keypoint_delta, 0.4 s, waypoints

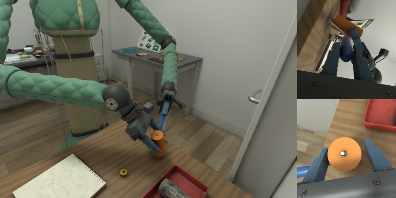R 49 395 425, 68 73 -12, -29 11 -95, 62. L 78 396 579, -20 12 -97, 16 -97 -16, 23. Base. Camera 472, 2 48 88, 100 -3 0

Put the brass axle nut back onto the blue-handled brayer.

R475471505498501500499500500 L500500500498509501501490499
